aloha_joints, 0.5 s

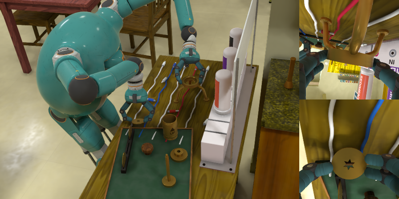R joints 120 77 -94 141 90 -87 72, 355 -235 29, 8 -25 -96, 96 28 0, 46, tips 0 -33 131, 12 30 131, -12 30 130. L joints -57 145 67 111 29 10 -17, 497 20 84, 28 -85 -45, 92 37 -14, 71, tips 0 43 147, 12 -40 149, -12 -51 147. Torso joints 407. Base. Camera 901 -1252 1046, -34 71 -62, 93 37 -9
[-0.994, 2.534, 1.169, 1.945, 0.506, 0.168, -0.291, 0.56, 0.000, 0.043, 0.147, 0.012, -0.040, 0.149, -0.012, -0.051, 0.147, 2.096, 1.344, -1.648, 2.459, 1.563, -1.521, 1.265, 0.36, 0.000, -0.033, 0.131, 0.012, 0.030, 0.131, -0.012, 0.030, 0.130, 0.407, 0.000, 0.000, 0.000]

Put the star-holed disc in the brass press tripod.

[-0.995, 2.534, 1.169, 1.945, 0.506, 0.168, -0.291, 0.45, 0.000, 0.026, 0.145, 0.012, -0.016, 0.145, -0.012, -0.051, 0.147, 2.173, 1.244, -1.532, 2.344, 1.681, -1.528, 0.929, 0.25, 0.000, -0.029, 0.129, 0.012, 0.027, 0.130, -0.012, 0.028, 0.130, 0.407, 0.000, 0.000, 0.000]
